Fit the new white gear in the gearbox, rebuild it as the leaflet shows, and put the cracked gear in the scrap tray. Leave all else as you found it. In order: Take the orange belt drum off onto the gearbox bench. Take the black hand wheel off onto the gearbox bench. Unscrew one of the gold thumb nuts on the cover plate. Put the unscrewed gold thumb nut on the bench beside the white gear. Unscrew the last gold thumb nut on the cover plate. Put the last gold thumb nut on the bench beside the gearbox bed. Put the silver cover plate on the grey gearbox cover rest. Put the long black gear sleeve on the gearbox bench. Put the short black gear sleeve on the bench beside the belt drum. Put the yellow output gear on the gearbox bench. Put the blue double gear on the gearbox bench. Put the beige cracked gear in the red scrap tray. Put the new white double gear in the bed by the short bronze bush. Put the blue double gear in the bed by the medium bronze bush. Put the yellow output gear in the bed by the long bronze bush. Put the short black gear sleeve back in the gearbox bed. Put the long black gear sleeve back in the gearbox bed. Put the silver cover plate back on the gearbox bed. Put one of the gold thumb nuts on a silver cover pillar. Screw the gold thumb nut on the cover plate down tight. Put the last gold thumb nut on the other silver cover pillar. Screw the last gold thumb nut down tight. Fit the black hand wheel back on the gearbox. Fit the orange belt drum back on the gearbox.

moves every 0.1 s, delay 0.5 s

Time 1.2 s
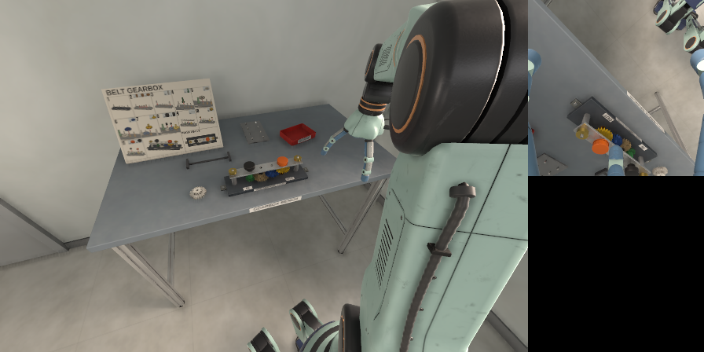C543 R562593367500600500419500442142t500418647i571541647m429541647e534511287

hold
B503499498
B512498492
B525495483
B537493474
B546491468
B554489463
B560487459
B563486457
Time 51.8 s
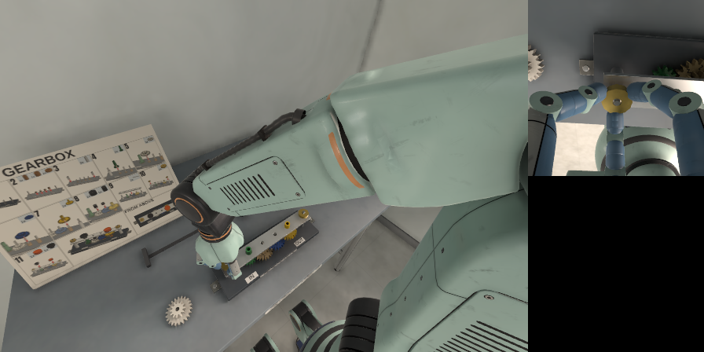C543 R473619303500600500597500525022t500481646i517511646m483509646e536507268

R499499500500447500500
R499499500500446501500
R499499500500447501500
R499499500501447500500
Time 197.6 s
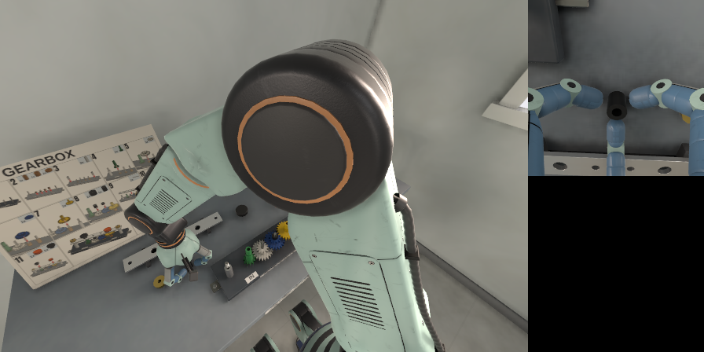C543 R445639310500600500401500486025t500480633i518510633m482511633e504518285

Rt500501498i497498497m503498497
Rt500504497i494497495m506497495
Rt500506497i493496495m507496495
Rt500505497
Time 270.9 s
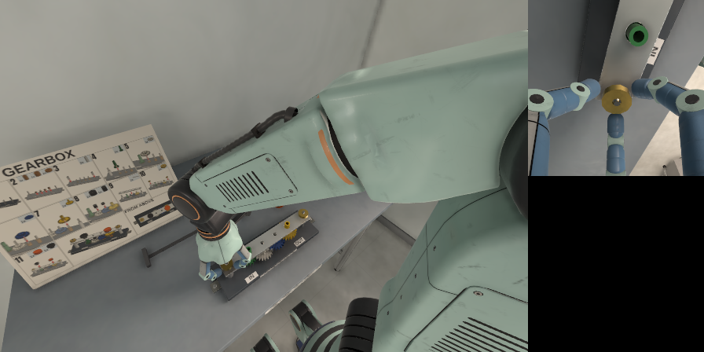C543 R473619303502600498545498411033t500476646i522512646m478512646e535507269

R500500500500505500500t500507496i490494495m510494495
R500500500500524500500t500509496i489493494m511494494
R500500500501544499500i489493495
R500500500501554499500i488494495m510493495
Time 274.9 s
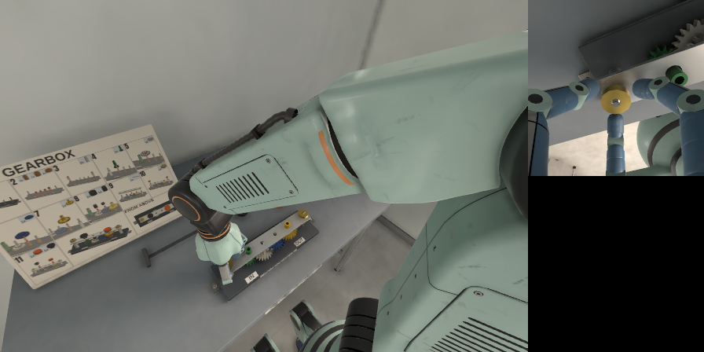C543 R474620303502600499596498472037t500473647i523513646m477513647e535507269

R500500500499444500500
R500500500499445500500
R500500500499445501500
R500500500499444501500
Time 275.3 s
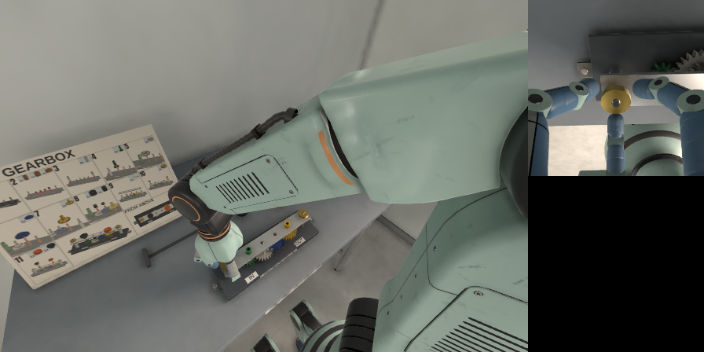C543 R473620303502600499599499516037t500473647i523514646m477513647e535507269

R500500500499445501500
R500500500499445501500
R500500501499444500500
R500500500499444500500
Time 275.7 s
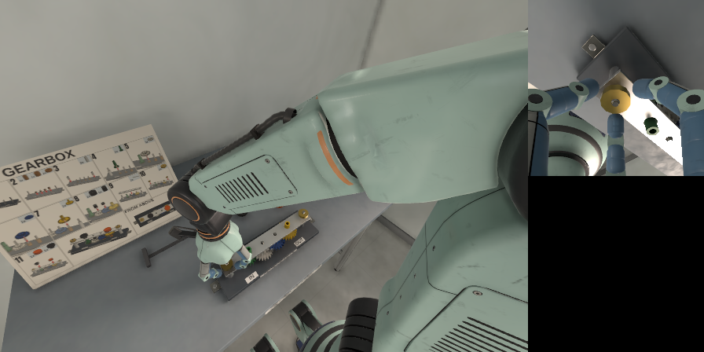C543 R474620303502600499554500584037t500473647i523514646m477513647e535507269

R500500500499444501500
R500500500499445501500
R500500500499445500500
R500500500499444500500
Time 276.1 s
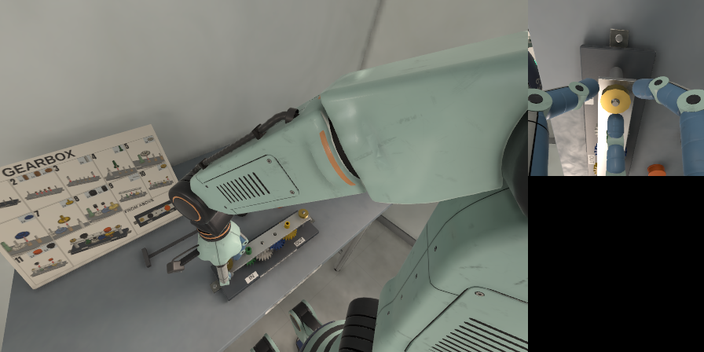C543 R474620303502600499475502597037t500473647i523514646m477513647e535507269

R500500500499444501500
R500500500499445501500
R500500500499445501500
R500500500499444501500
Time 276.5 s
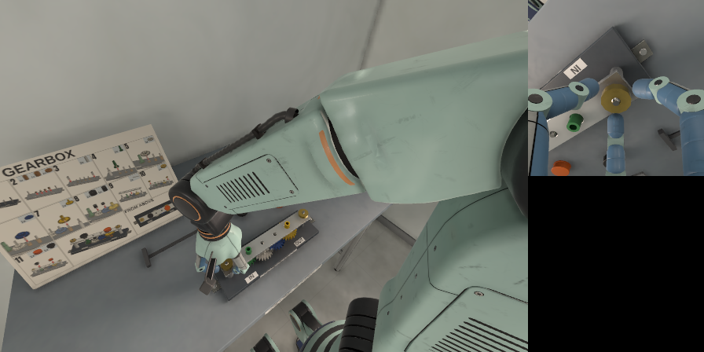C543 R473620303502600499411502546037t500473647i523514646m477513647e535507269

R500500500500444500500
R500500500500444500500
R500500500499444501500
R500500500499444501500
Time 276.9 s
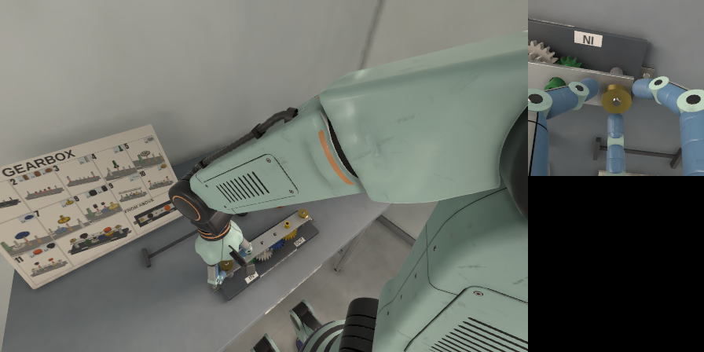C543 R473620303502600498406501465037t500473647i523514646m477513647e535507269

R500500500499444501500
R500500500499444500500t500505500i497498501m505498500
R500500500499445500500
R500500500499448501500t500505500i496497500m505498500
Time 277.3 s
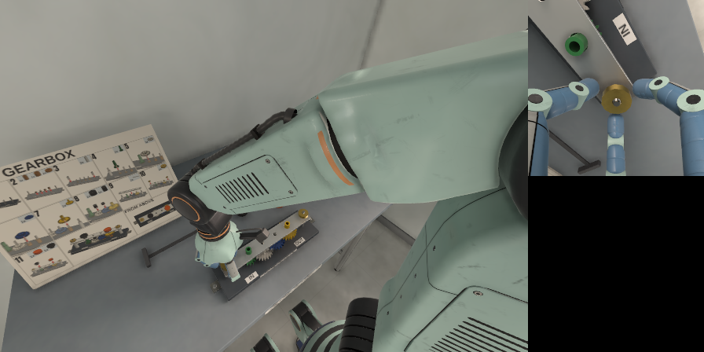C543 R474620303502600499463500407037t500473647i523514646m477513647e535507269

R500500500500468501500t500505500i495497500m504497500
R500500500500488500500t500505500i495497500m504497500
R500500500500498500500t500501500i495497500m500499500
Rt500504498i495497497m505497497
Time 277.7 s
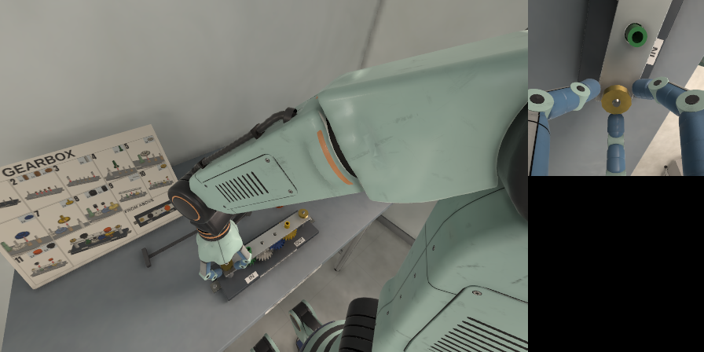C543 R474620303502600499545498411033t500476647i522513647m479512647e535507269

R500501500500504500500t500509496i490494494m512494494
R500501500500524500500t500510495i489493493m514493493
R500500500501544500500m513493494
R500500500501554499500t500509496i487494494m512492494
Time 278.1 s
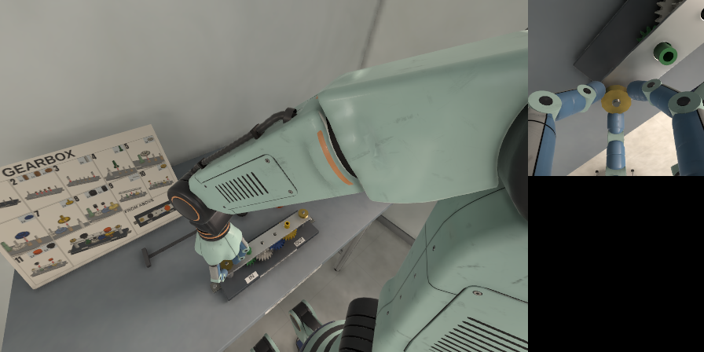C543 R473619303502600499576497435025t500480647i518510648m481510647e535507269

R500500500501556499500t500510496i485494493m514490493
R500499500501555499500t500512495i483494492m515489492
R500499500501556500500i483493491m516489491
R500500500501557500500
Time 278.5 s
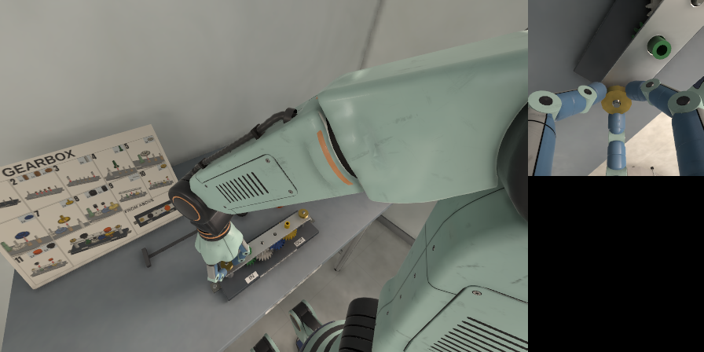C543 R474620303502600499558498419023t500481646i518509646m483511646e535507269

R499500500501555499500t500512494i482493491m515489491
R499500500501555499500
R499499500501556499500
R499499501501556500500
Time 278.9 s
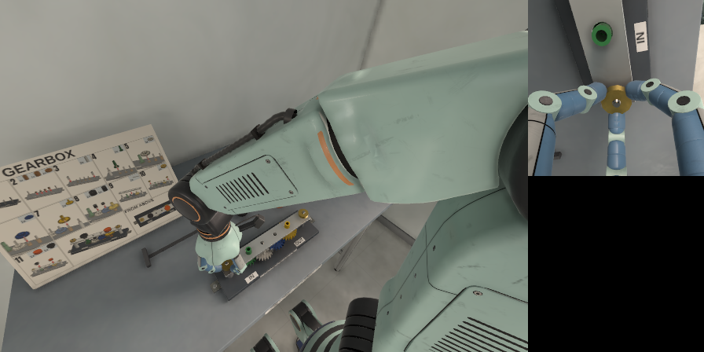C543 R474620303502600499479499402022t500481646i518509646m483511646e535507269

R499500501501556500500
R500499501501556500500
R500499501500556499500t500513494i482495491m514489492
R500500501500555499500
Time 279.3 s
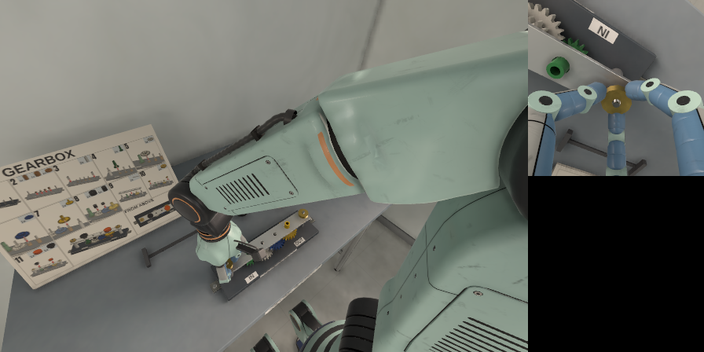C543 R474620303502600499414501449022t500481646i518509646m483510646e535507269

R500500501501556500500
R500499501502556500500
R500499501501555499500
R500499501501556499500
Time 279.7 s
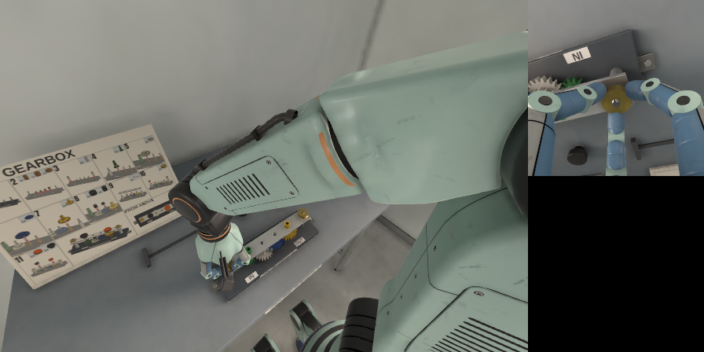C543 R474620303502600499405502531022t500481646i518508646m483510646e535507269

R500499501501556499500
R501499501501556500500
R501500501501555500500
R501500501501556499500
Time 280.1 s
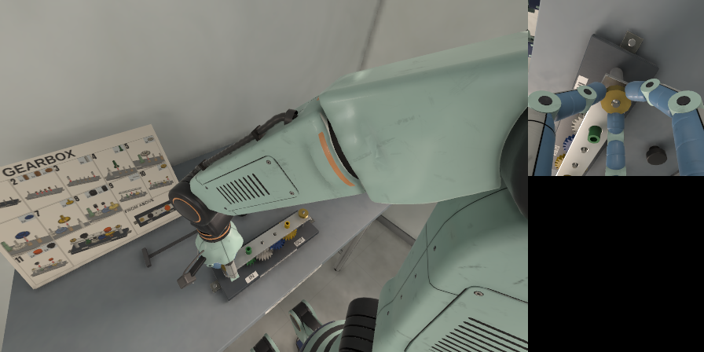C543 R473620303502600499458502591022t500481646i517509646m483510646e535507269

R501499501501556499500
R501499500501556499500i483495492m516490491
R501500500501556500500t500510496i488496495m512492494
R501500500501556500500t500503498i496499498m504497498
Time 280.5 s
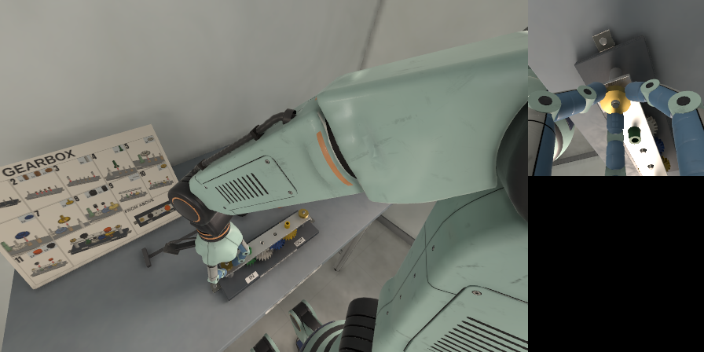C543 R473620303502600499539500592022t500481646i517509646m482509646e535507269

R501499500501552499500t500499500i501500500m499500500
R500500500500532499500t500497500i503501500m497501500
R500500500500511500500t500495500i504503500m496502500
R500500500500502500500t500494500i505504500m495503500
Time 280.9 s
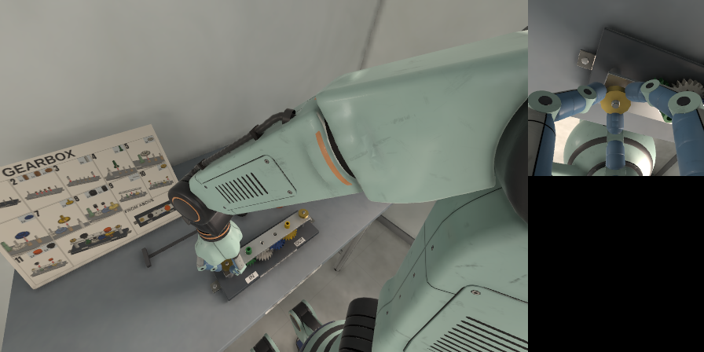C543 R473620303502600499595499533022t500481646i516509646m482509646e535507269

Rt500496500m497503500
R500500500500496500500
R500500500500477500500
R500500500500456500500
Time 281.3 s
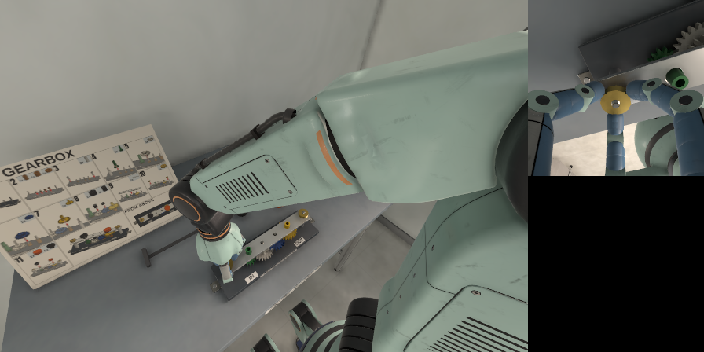C543 R473620303502600498596498473028t500478646i519510646m480511647e535507269

R500500500499446501500
R500500500499444501500
R500500500499444501500
R500500500499445500500
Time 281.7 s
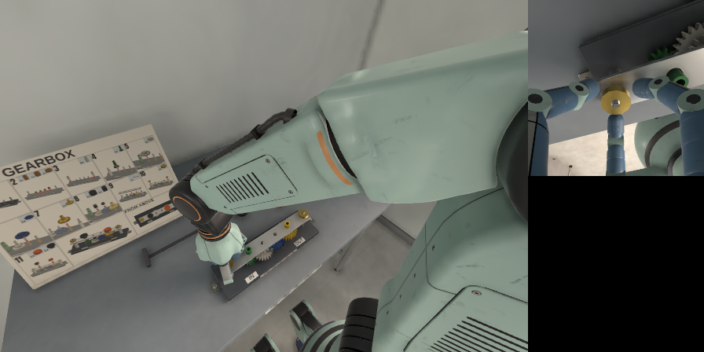C543 R474620303502600499598498479037t500473646i523513646m476513647e535507269

R500500500499444500500
R500500500499444501500
R500500500499444501500
R500500500499445501500
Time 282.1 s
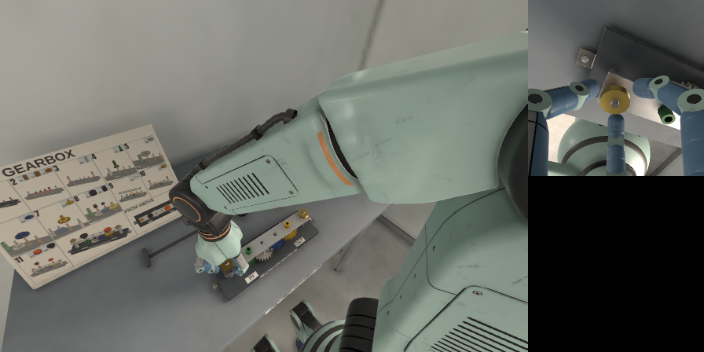C543 R474620303502600499584499555038t500473646i524513646m476514647e535507269

R500500500499445500500
R500500500499444500500
R500500500499444501500
R500500500499444501500
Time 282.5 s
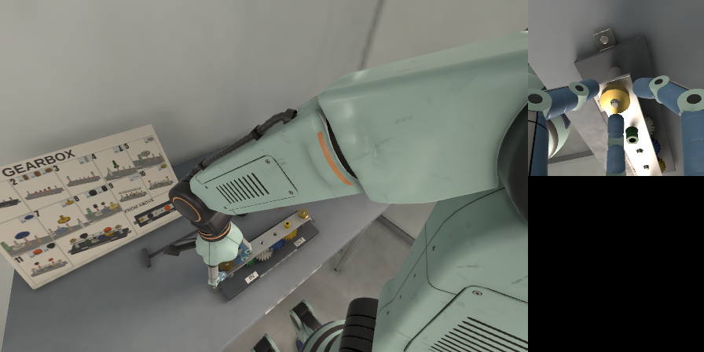C543 R474620303502600499515501599038t500473646i524513646m476514647e535507269

R500500500499444500500
R500500500499444500500
R500500500499444501500
R500500500499444501500
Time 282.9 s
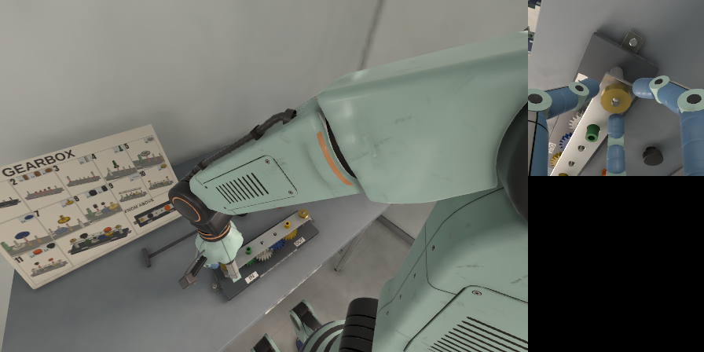C543 R474620303502600499437502578038t500473646i524513646m476514647e535507269

R500500500499444500500
R500500500500444500500
R500500500499444501500
R500500500499445501500
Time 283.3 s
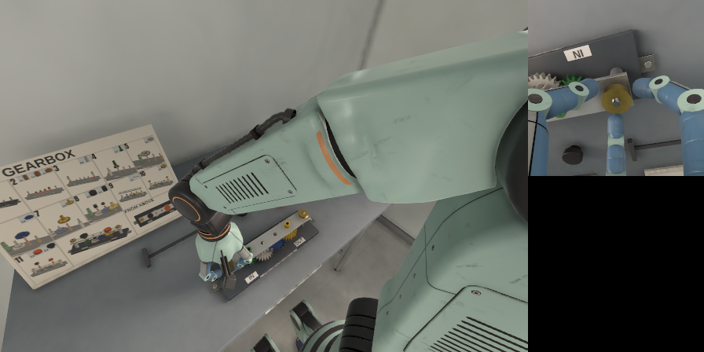C543 R474620303502600499400502506038t500473646i524513646m476514647e535507269

R500500500499445501500
R500500500499445501500
R500500500499444500500
R500500500500444500500t500504500i496498500m504497500
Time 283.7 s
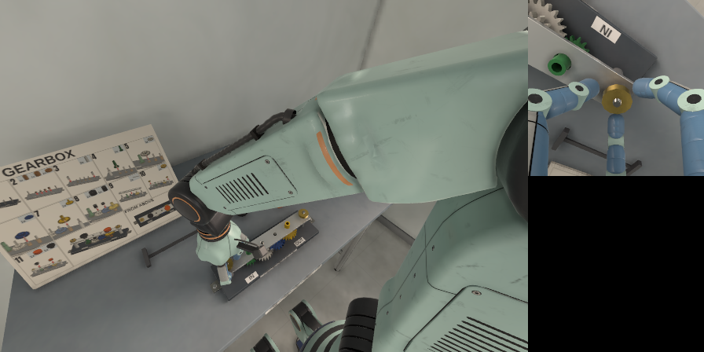C543 R474620303502600499429501429038t500473646i524513646m476514647e535507269

R500500500499444501500
R500500500499448501500t500504500m505497500
R500500500500467501500t500504500i496498500m505498500
R500500500500488500500t500504500m505498500
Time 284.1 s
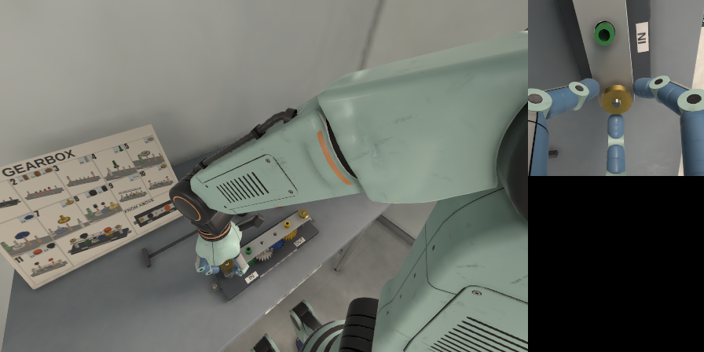C543 R474620303502600498504498400038t500473646i524513646m476514647e535507269

Rt500504500i497498500m500500499
Rt500499500i496498500
R500500500500504500500t500503498i496498498m507497497
R500500500500523500500t500508497i492495496m513493495
